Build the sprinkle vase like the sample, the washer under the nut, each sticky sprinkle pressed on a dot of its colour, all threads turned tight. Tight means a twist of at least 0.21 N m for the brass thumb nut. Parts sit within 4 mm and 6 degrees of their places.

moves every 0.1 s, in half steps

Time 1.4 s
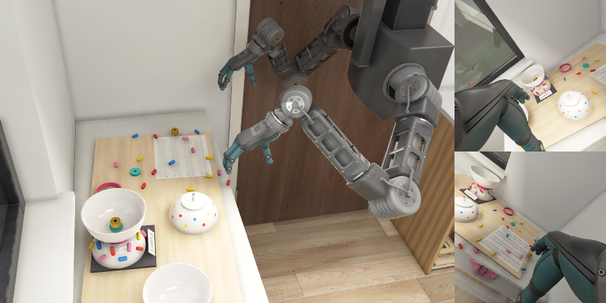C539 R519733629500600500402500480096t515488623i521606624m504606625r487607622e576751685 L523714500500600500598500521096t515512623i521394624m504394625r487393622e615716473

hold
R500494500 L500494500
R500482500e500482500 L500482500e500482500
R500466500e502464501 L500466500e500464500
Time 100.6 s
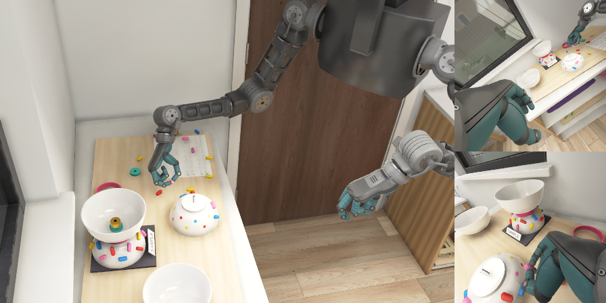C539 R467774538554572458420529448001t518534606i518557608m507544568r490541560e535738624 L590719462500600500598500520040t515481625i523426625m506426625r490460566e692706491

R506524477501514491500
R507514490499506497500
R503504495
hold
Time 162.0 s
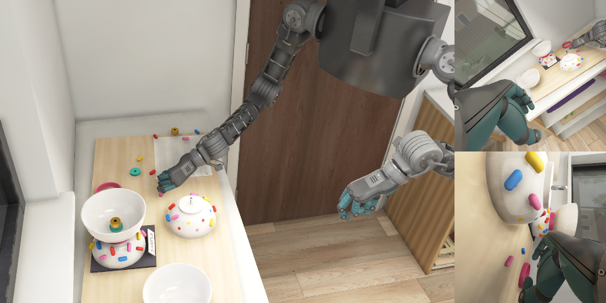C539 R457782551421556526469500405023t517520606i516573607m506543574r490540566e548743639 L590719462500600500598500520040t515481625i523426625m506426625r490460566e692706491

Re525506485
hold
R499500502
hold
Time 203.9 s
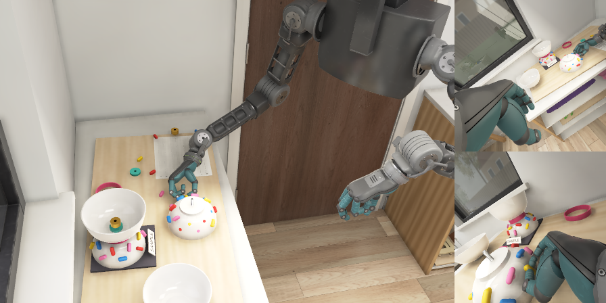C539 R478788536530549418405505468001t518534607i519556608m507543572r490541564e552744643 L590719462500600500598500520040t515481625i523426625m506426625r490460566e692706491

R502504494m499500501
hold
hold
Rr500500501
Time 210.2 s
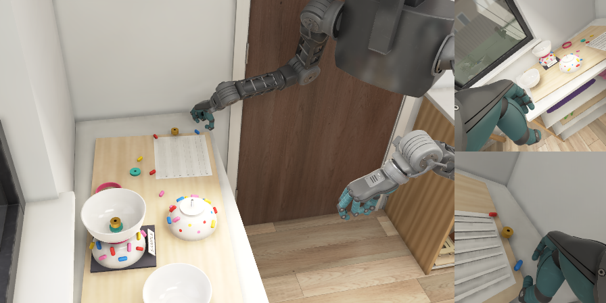C539 R487788640498600501425498567020t517522606i517572607m506543574r490540566e585737673 L590719462500600500598500520040t515481625i523426625m506426625r490460566e692707491

hold
hold
R485512497500498500500
R472526495
R472530495502498501500
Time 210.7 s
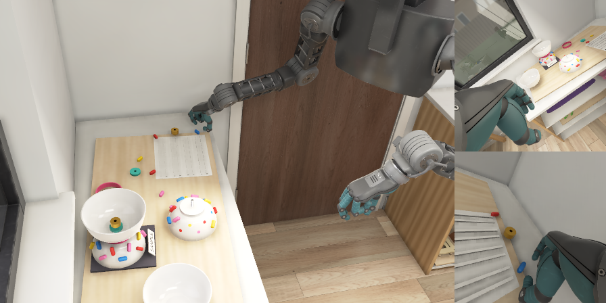C539 R485790640499600501425498566020t517522606i517572607m506543574r490540566e582738672 L590719462500600500598500520040t515481625i523426625m506426625r490460566e692707491

R483528496
R494522498
R500516500
R500508500
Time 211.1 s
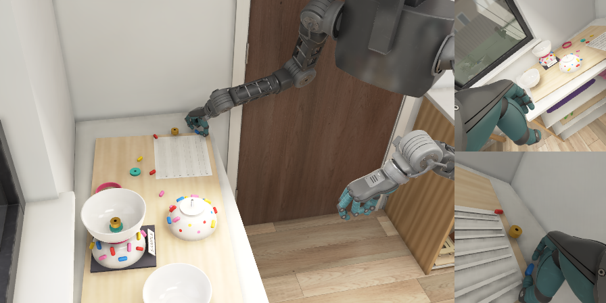C539 R482796639498600502424498565020t517522606i517572607m506543574r490540566e580738670 L590719462500600500598500520040t515481625i523426625m506426625r490460566e692707491

R500504500
hold
Rt500500501
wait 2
R500502500t500505500i500495500
hold
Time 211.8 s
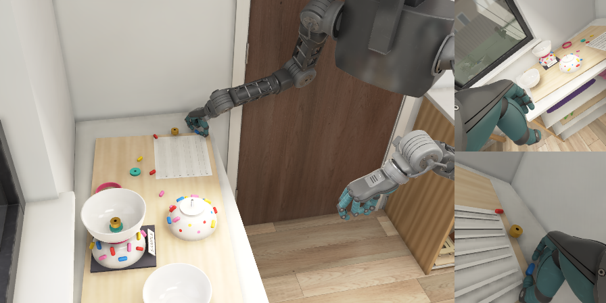C539 R482796639498600502424498565019t517523606i517571607m506543574r490540566e580738670 L590719462500600500598500520040t515481625i523426625m506426625r490460566e692707491

R500502500t501504500
R500500500i501495500
R500498500t501501500
R500496500t500502500i500495500
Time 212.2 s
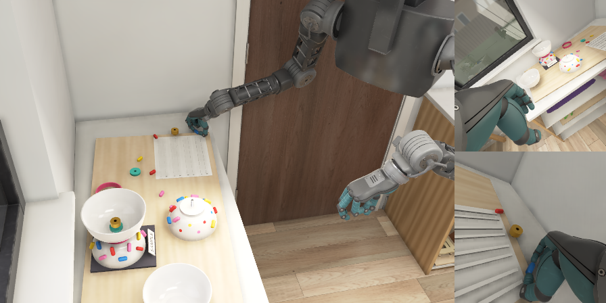C539 R482796639498600502424498565013t517527606i518566608m506543574r490540566e580739670 L590719462500600500598500520040t515481625i523426625m506426625r490460566e692707491

R500496500t500499500i499500500
R500494500t500501499i500499499m500500498r500501499
R500490500m500500497r500500497
R500488500t500502500i501497499m500500497
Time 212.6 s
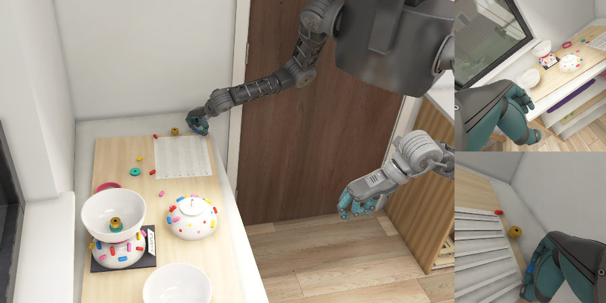C539 R482795639498600502424497565012t517527606i518565607m506543573r490540565e580738670 L590719462500600500598500520040t515481625i523426625m506426625r490460566e692707491

R500492500m500500497r500500497
Rm500500497
Rt500502499r500501498
Rt500502499i500498499
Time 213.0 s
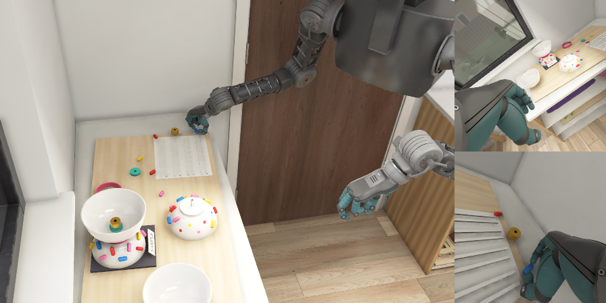C539 R482794639498600502424497565010t517528606i518563607m506543569r490540562e580738670 L590719462500600500598500520040t515481625i523426625m506426625r490460566e692707491

Ri500498500
Rt500501500
Rt500504501i500497501m500500506r500499505
Rt500499501i499506501
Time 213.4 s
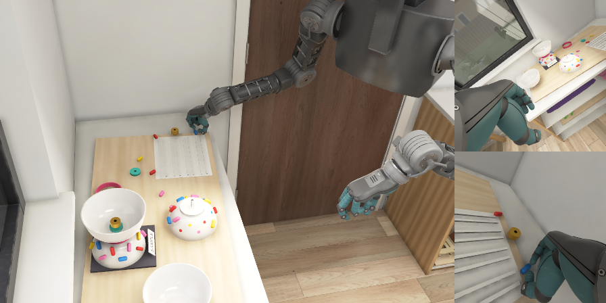C539 R482794639498600502424497565005t517531606i518560607m506543572r490540564e580738670 L590719462500600500598500520040t515481625i523426625m506426625r490460566e692707491

R500496500t499491502i498512501
R502488501
R517476507i499506500
R535464512t500498499e527488524
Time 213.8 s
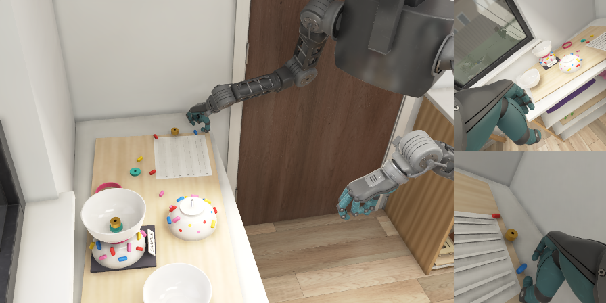C539 R484790640498600502424497565020t517522608i517572608m506543574r490540566e582738671 L590719462500600500598500520040t515481625i523426625m506426625r490460566e692707491

R529474510
R511490505
R500498500498500499500
hold
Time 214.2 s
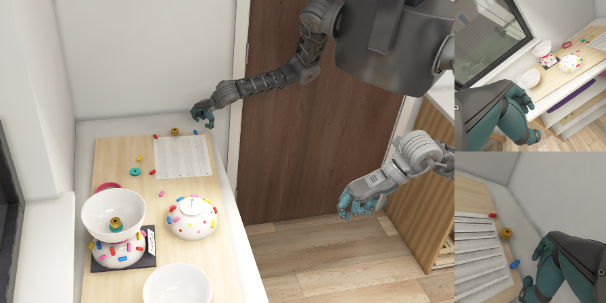C539 R487787641498600501424498565020t517522607i517572608m506543574r490540566e585737674 L590719462500600500598500520040t515481625i523426625m506426625r490460566e692707491

hold
hold
Re511512476
Re526522452
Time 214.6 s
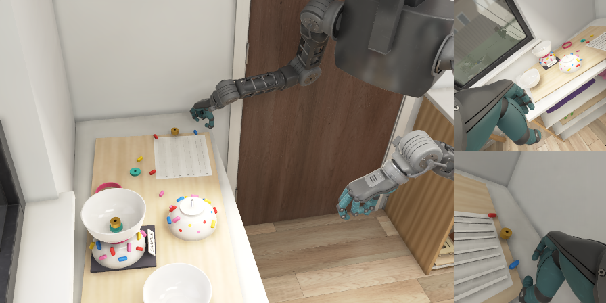C539 R487787641499600501424498565020t517522607i517572608m506543574r490540566e586737672 L590719462500600500598500520040t515481625i523426625m506426625r490460566e692708491

R501502498e530524438
Re530520436
R501500503e528518434
R501500503e520514446
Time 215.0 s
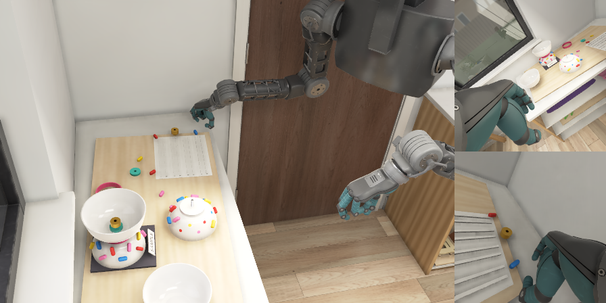C539 R487787641499600501424499565020t517522607i517572608m506543574r490540566e592742659 L590719462500600500598500520040t515481625i523426625m506426625r490460566e692707491

Re510506471
hold
R499500502
hold
hold
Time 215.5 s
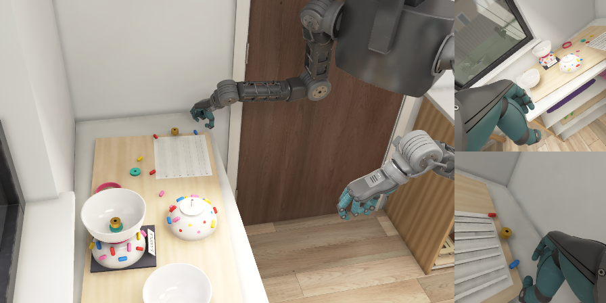C539 R487787641499600501424498565020t517522607i517572608m506543574r490540566e594743655 L590719462500600500598500520040t515481625i523426625m506426625r490460566e692707491

R494474501503502499500t501505500i501495500e482496529
R486446503e459490557
R460430509506500499500t500504500i500495500e427484564
R437430515508502498500t500502500i500497500e408488539
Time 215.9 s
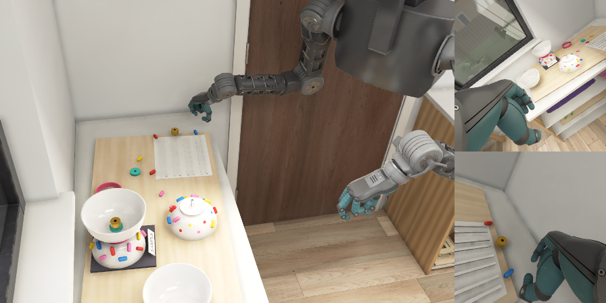C539 R485780642499600503425497566014t518526607i517568608m506543574r490540566e585741664 L590719462500600500598500520040t515481625i523426625m506426625r490460566e692708491

R421442516510502500500e407492509
R425460514509502497500t500499500e417492494
R456470511503494485500t500500499i501497499m500500498r500500499e437490496
R487474505494484474500t500501500i500500499m500501500r500500501e454490503
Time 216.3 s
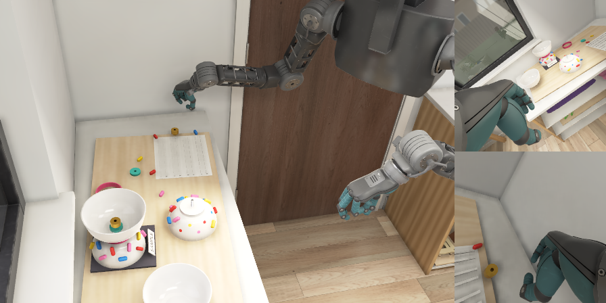C539 R469768645504599509424497565012t517527606i518565608m506543574r490540566e567739665 L590719462500600500598500520040t515481625i523426625m506426625r490460566e692707491

R503476499487476467500r500500501
R507476497484470463500m500500501e458482519
R507480497483466464500e460478523
R508486498484464467500
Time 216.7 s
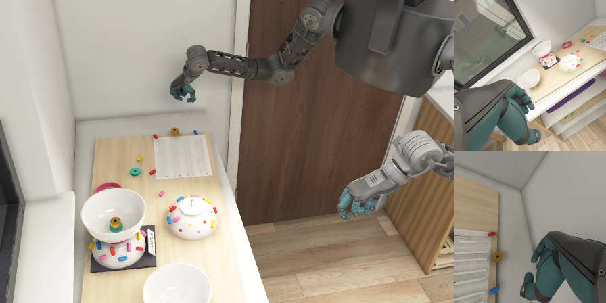C539 R471763645528596502415524547011t517528607i517566607m506544574r490540566e559735668 L590719462500600500598500520040t515481625i523426625m506426625r490460566e692708491

R514496497482460473500
R515504496481458482500
R519518496478456492500
R519530496479454502500
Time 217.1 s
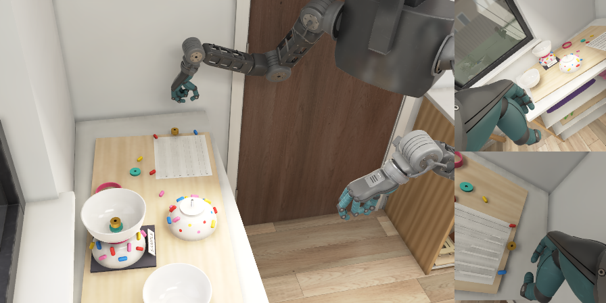C539 R475764644541591500410541514011t517528607i517566607m506543574r490540566e559734671 L590719462500600500598500520040t515481625i523426625m506426625r490460566e692708491

R521542498479456512500
R519550496478460521500
R518558498478464529500
R517562500479468534500
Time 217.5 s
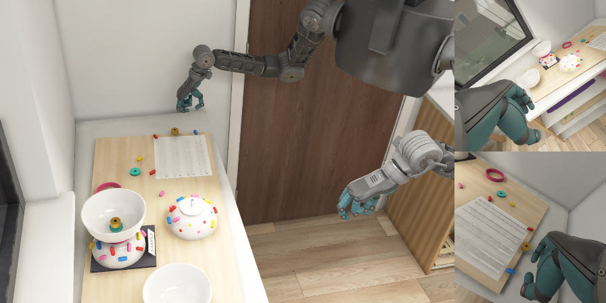C539 R478773643531595497406530483011t517528607i517566607m506543574r490540566e573736674 L590719462500600500598500520040t515481625i523426625m506426625r490460566e692708491

R516562501479470537500e581498512
R513560502481474535500e566484528
R508550503486484524500e540486523
R503534502494494513500e520494506
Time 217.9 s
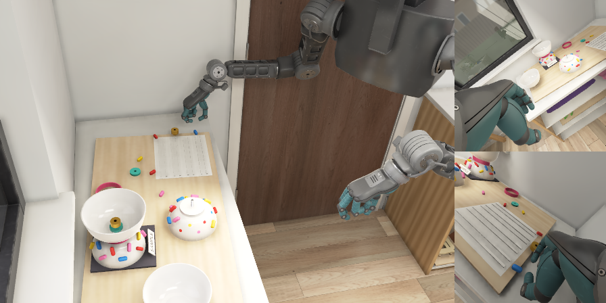C539 R481786643508599487408503461011t517528607i517566607m506543574r490540566e587734678 L590719462500600500598500520040t515481625i523426625m506426625r490460566e692707491

R499516497497498505500
R499506497
hold
hold
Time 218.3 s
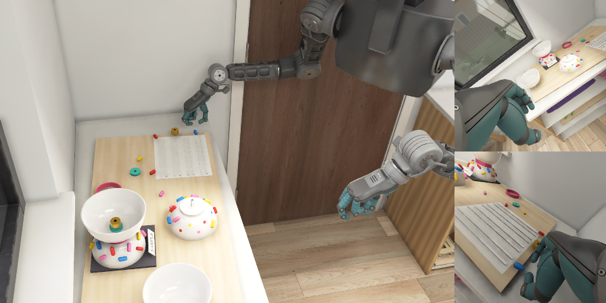C539 R481789643505599485409498460011t517528607i517566607m506543574r490540566e588734678 L590719462500600500598500520040t515481625i523426625m506426625r490460566e692707491

hold
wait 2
R500498500
hold
hold
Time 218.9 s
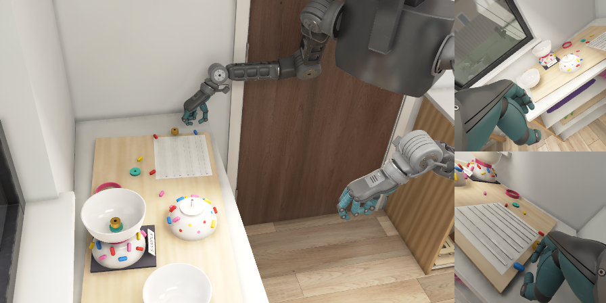C539 R481789643505599485409498460011t517528607i517566607m506543574r490540566e588734678 L590719462500600500598500520040t515481625i523426625m506426625r490460566e692707491

hold
R499512484e495498504
R499524470500502500500e492496509
R499530473e493500503
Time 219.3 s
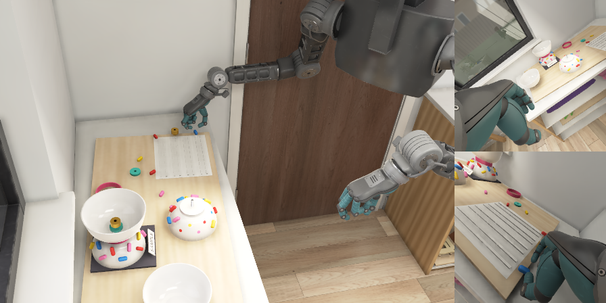C539 R480792640505599485408498460011t517528607i517566607m506543574r490540566e587734679 L590719462500600500598500520040t515481625i523426625m506426625r490460566e692707491

R501528484
R500520493
R499514497
R500510500
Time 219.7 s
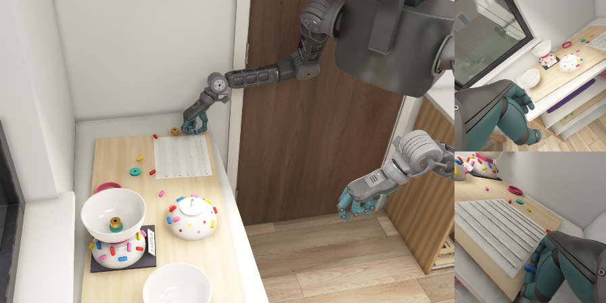C539 R480796638505599485408498460011t517528606i517566607m506543574r490540566e586734678 L590719462500600500598500520040t515481625i523426625m506426625r490460566e692707491

hold
hold
Rt500505500i501496500
R501502498
Ri500496500
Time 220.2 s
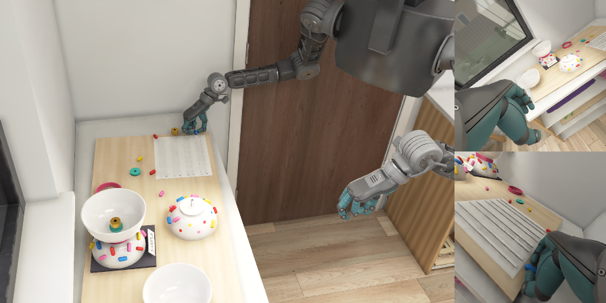C539 R480797638505599485408498460006t518532606i518563607m506543574r490540566e586735678 L590719462500600500598500520040t515481625i523426625m506426625r490460566e692708491

R501498498i500496501
R501496498i500496501
Rt500501500i500496500
R500496500t500502500
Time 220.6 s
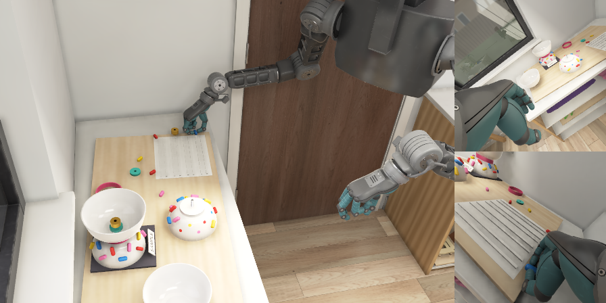C539 R481796637505599485408498460002t518534606i518559608m506543574r490540566e586735678 L590719462500600500598500520040t515481625i523426625m506426625r490460566e692708491

R500494500t500499500i500498499r500500499
R500494500t500502499i501495498m500500498r500500498
R500494500t500505497i501493496m500500497r500500497
R500492500t500502500i500501500m500500501r500500501
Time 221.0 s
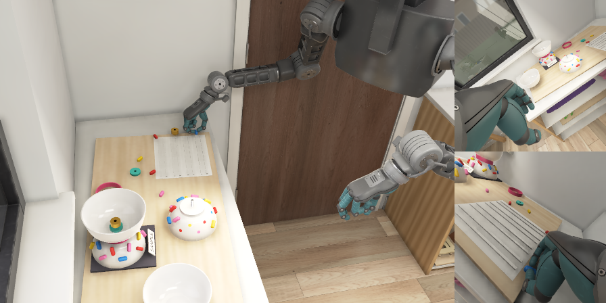C539 R481795637505599485408498460001t517534606i519556607m506543572r490540564e586734678 L590719462500600500598500520040t515481625i523426625m506426625r490460566e692707491

R500490500t500502499i500499499m500500502r500500501
R500492500t501504498i501496498m500500499r500501499
Rt501505497i501493497m500500497r500500497
Ri501494497m500500497r500500497
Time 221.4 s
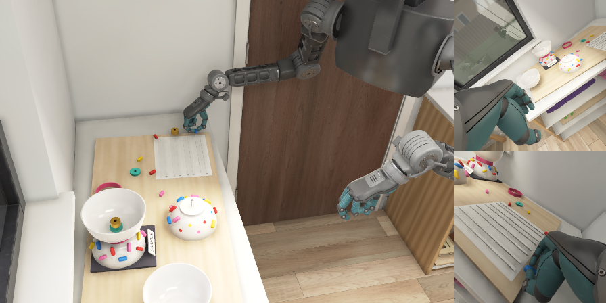C539 R481793637505599485408498460000t518534606i519556607m506543572r490541564e586734678 L590719462500600500598500520040t515481625i523426625m506426625r490460566e692707491

R500500500t500506497m500500497r500500497
R501496498t500505498i501495498m500500497r500500497
R504476488502498501500i501496498m500500497r500500497
R508454471503496499500t501504498i501496499m500500497r500501497
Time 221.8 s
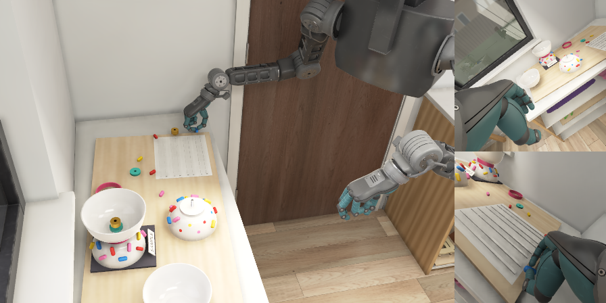C539 R481790636504599486409498460000t517534606i519556608m506543567r490541559e587734678 L590719462500600500598500520040t515481625i523426625m506426625r490460566e692707491

R518442435508488498500i500497499m500500497
R528440400514480497500t500503499i500498499m500501498r500501499
R535448378516478499500t500502499m500501500r500500501
R536460374516476501500i500499499m500500502r500500502
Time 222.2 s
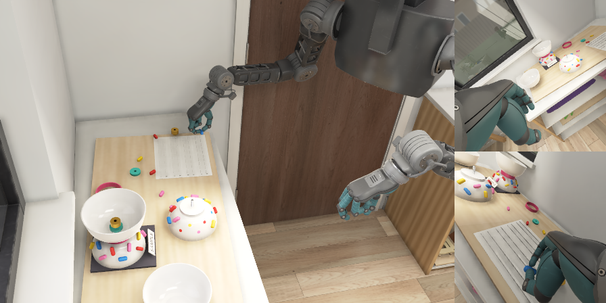C539 R487778614506600497415504447001t518534606i519556608m506544566r490541559e583735676 L590719462500600500598500520040t515481625i523426625m506426625r490460566e692707491

R537470372515472506500t500501499m500500503r500500503
R536474370514472507500m500500504e458520452
R537478368516470509500r500499502e456520443
R537482368515468510500m500500502r500499502e452518440
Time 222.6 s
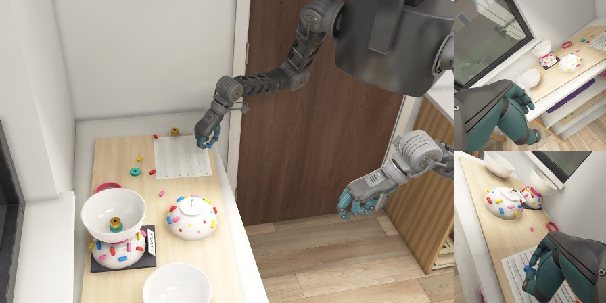C539 R494773590500600508427506432001t518534606i519556608m506544569r490541561e574740666 L590719462500600500598500520040t515481625i523426625m506426625r490460566e692707491

R536486370515466513500t500502499i500498499
R536488370516462516500
R536490367515460520500r500500499
R536494367515458520500
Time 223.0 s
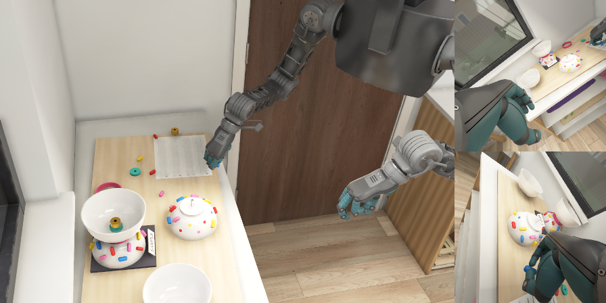C539 R502770558481596520450508414001t518534606i519556608m506544570r490541562e562742651 L590719462500600500598500520040t515481625i523426625m506426625r490460566e692707491

R535498371516456523500
R532500376515454525500
R527504387513452526500
R520510397513452526500
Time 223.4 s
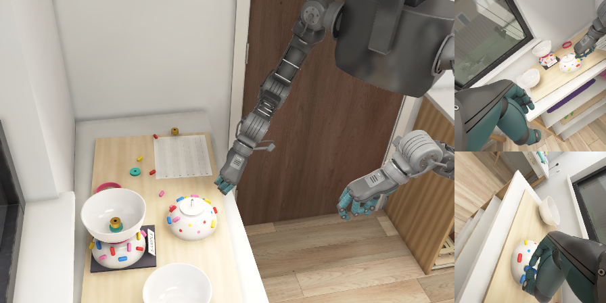C539 R508770532456588520481513403001t518534606i519556608m506544570r490541562e553740634 L590719462500600500598500520040t515481625i523426625m506426625r490460566e692707491

R510516412512452528500
R500520430509456526500
R491524457508468517500
R485522480504484508500
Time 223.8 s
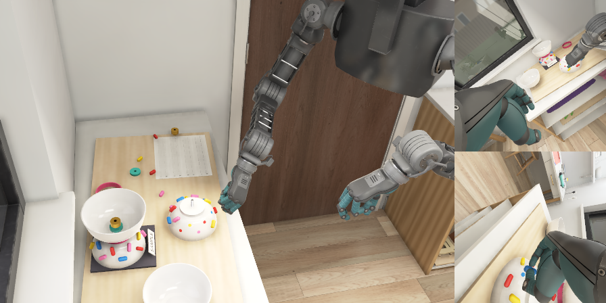C539 R506774518438578512506519402001t518535606i519556608m506544570r490541562e548737625 L590719462500600500598500520040t515481625i523426625m506426625r490460566e692707491

R487512494501494503500
hold
R502502501
hold
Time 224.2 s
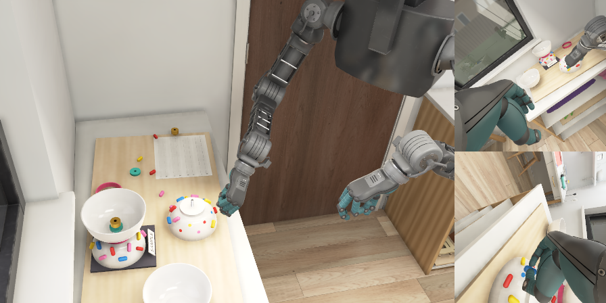C539 R505775518437577511507519402001t518534606i519556608m506544570r490541562e547737624 L590719462500600500598500520040t515481625i523426625m506426625r490460566e692707491

hold
hold
R487510498495496497500
R475520497492492494500
R472524498493494495500
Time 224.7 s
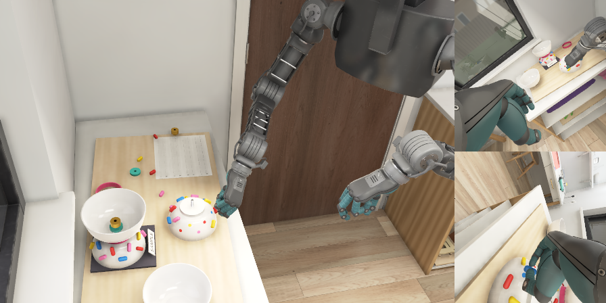C539 R503777517439579507510516402001t518535606i519556608m506544570r490541562e546736626 L590719462500600500598500520040t515481625i523426625m506426625r490460566e692708491

R478522500497496498500
R484520499498498499500
R487514501
R492508502
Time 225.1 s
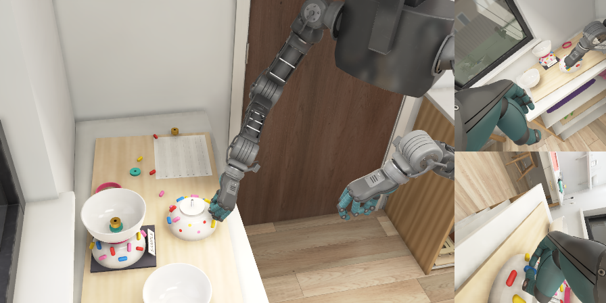C539 R499782517440580504512514402001t518535606i519556608m506544570r490541562e545736626 L590719462500600500598500520040t515481625i523426625m506426625r490460566e692707491

R496504499
hold
R498502499i500497499m500500499
Rr500501499
Rm500500498
Rm500500499
Rt500501500i500499500m500500501r500499500
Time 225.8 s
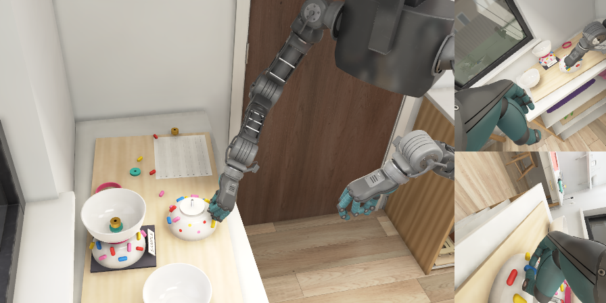C539 R499782517440580504512514402001t518534606i519556608m507544569r490541561e544736626 L590719462500600500598500520040t515481625i523426625m506426625r490460566e692707491

R500500500t500499500i500501500m500500501r500499501
R503498499t500497500i500504500
R506496499t500494500i499506500
R510490500t499486501i498517500m500500502r500500502
R514484500500502500500t497481508i497523508m500500504r500500503
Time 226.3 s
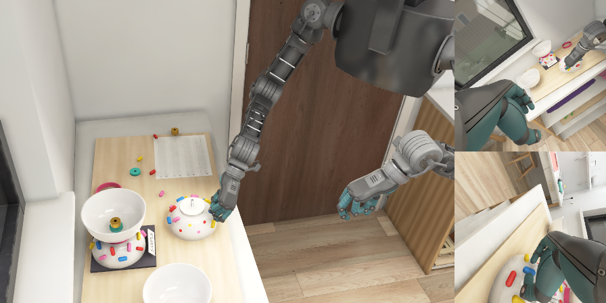C539 R500780517440580504512514402017t517523607i517569609m507543570r490540563e545736626 L590719462500600500598500520040t515481625i523426625m506426625r490460566e692708491

R517476500497508498500t497484508r500500503
R518470498494516498500i499511506m500500503r500500502
R513468499489532495500t499495503
R503468499486546493500r500500501
